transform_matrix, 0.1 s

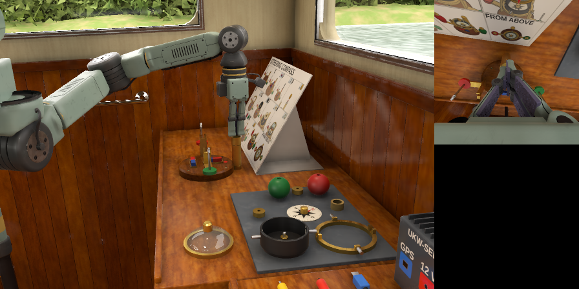R 753 135 935, 0 0 -100, -1 -100 0, 0. Base. Camera 437 -937 1266, 22 92 -32, 97 -25 -4
matrix: 1.000 -0.011 -0.001 0.753 -0.011 -1.000 0.001 0.135 -0.001 -0.001 -1.000 0.935; gripper: 0.000
base: 0.000 0.000 0.000

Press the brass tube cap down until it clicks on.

matrix: 1.000 -0.011 -0.007 0.753 -0.011 -1.000 -0.001 0.135 -0.007 0.001 -1.000 0.923
